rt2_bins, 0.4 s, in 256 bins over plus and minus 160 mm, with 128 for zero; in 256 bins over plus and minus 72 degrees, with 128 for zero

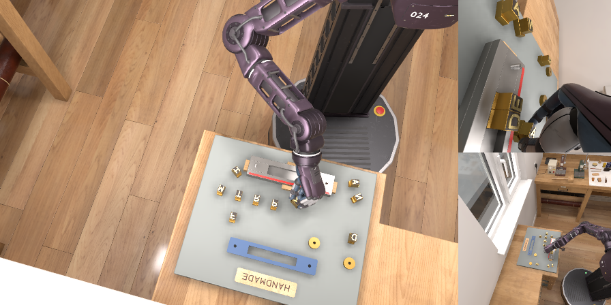R 466 -262 46, 37 -42 -83, 76 65 1, 9, tips 13 23 105, 13 51 106, 6 38 53, -8 34 48, -18 33 44. Base. Camera 722 -423 1071, -35 0 -94, -2 100 0

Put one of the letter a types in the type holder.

0 128 128 143 134 134 128 178 128 122 128 128 138 128 128 127 132 128 127 132 128 128 131 128 128 128
